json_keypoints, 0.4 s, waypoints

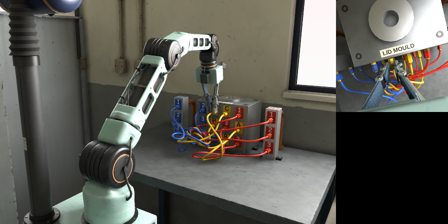R 678 34 183, 20 0 -98, 0 -100 0, 15. Base. Camera -515 -555 474, 81 55 -23, 56 -83 0
{"arm": {"points": [654.3, 34.5, 300.8, 678.4, 51.4, 183.2, 678.3, 16.8, 183.3]}, "base": [0.0, 0.0, 0.000]}

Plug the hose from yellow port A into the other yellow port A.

{"arm": {"points": [674.3, 33.2, 298.8, 703.4, 43.1, 182.4, 703.3, 23.1, 182.4]}, "base": [-0.1, 0.0, 0.000]}
